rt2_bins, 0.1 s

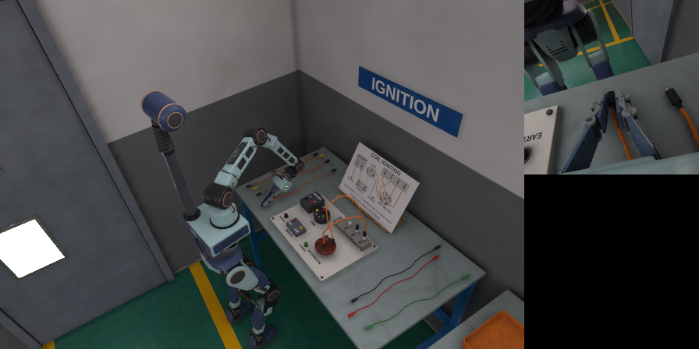R 338 114 33, -80 14 -59, 17 99 1, 14. Base. Camera -427 -1193 1518, 39 66 -65, 79 -60 -14

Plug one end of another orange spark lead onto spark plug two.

0 124 118 139 125 118 120 255 128 128 128
